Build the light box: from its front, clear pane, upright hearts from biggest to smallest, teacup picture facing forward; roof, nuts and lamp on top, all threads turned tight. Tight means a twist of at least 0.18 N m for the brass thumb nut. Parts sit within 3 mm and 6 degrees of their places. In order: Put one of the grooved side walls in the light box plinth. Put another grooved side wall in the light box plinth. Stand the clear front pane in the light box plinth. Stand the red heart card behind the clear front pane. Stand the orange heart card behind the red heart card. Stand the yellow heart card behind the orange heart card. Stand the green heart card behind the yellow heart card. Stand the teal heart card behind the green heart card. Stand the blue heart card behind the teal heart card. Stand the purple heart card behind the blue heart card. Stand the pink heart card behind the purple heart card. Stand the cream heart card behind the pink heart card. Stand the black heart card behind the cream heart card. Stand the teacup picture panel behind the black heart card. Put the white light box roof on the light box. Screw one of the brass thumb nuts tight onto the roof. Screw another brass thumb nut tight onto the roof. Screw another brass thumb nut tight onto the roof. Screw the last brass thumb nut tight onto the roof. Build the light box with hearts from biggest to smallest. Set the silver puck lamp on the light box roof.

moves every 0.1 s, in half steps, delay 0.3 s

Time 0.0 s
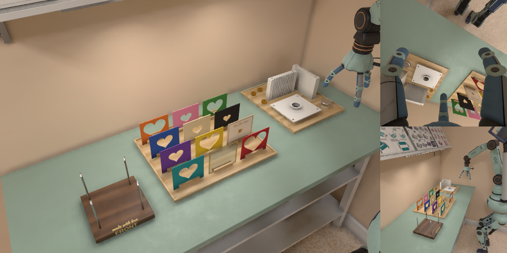C538 R636659492500600500410500457142t500418647i571541647m429541647e646553418

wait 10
R500494500
R499480503e500480500
R499466503e501462502
R499468503e500458504
R500484500e500474504
R501496497
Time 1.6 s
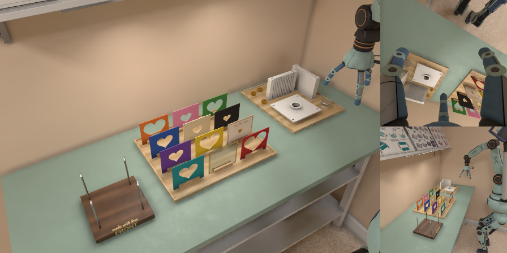C538 R636654492500600500410500457142t500418647i571541647m429541647e646549418

hold
R501500497
hold
hold
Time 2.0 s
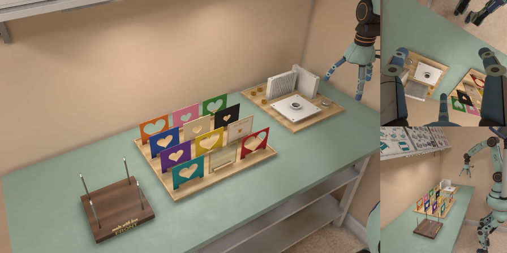C538 R636653492500600500410500457142t500418647i571541647m429541647e646546419

R508508521500534500500t500511500i491495500m509495500
R517514541500570500500t500512500i490494500m510494500
R521518550500588500500t500511500i490495500m510495500
R518518549500594500500t500507499i491495499m509495499
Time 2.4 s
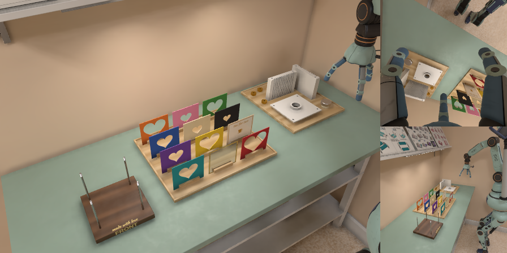C538 R637653494500600500406500467142t500420647i569540647m431540647e646547420

R517518545500600500500t500506500i491495500m509495500
R516516543502600499500t500505500i491494500m509494500
R515516541502602499500t500506500i490494500m510494500
R516514539503600501500t500507500i490494500m510494500
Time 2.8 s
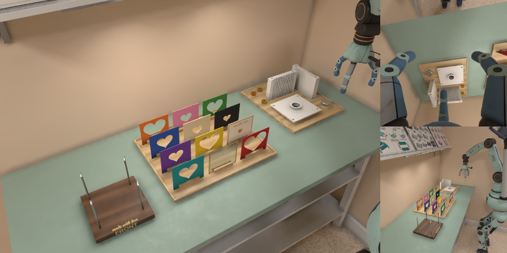C538 R641657504500600499406500535115t500433647i556532647m444532647e646551430

R516514537503602501500t500508500i490494500m510494500
R513514536500600500500t500508500i490494499m510494499
R513514536500600500500t500508500i490494495m510494495
R514514538500600500500t500508500i490494491m510494491
